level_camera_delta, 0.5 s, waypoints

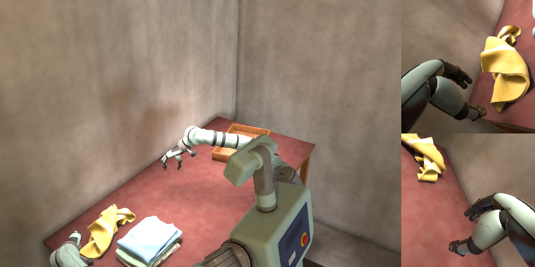R -154 979 1391, -9 100 0, -100 -9 1, 50, tips 13 8 104, 18 71 105, 4 71 105. L -488 1044 971, -19 90 39, 8 41 -91, 45, tips 13 -11 105, 18 -68 105, 3 -68 105. Base. Camera 1151, -1 50 87, 100 2 0

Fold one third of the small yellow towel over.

R500500500500500500501t500500500i500501500m500500500 L489569534522524510500t500500500i500501500m500500500
